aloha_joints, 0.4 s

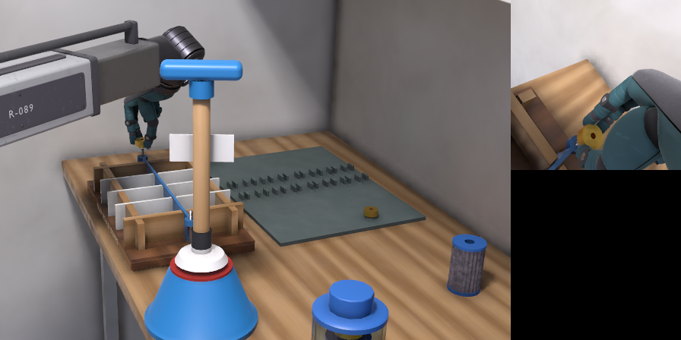R joints -36 91 137 36 -83 -79, 486 462 108, 0 0 -100, -40 91 0, 20, tips 15 29 122, 24 63 123, 7 64 123, -8 29 64, -17 31 57. Torso joints 622. Base. Camera 180 -1125 683, 30 88 -37, 95 -32 2
[-0.635, 1.582, 0.137, 0.632, -1.452, -1.384, 0.21, 0.015, 0.029, 0.122, 0.024, 0.063, 0.123, 0.007, 0.064, 0.123, -0.008, 0.029, 0.064, -0.017, 0.031, 0.057, 0.622, 0.000, 0.000, 0.000]

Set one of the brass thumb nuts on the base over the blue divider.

[-0.637, 1.575, 0.137, 0.632, -1.444, -1.388, 0.05, 0.016, 0.043, 0.117, 0.022, 0.055, 0.121, 0.006, 0.057, 0.120, -0.008, 0.029, 0.063, -0.016, 0.031, 0.058, 0.622, 0.000, 0.000, 0.000]
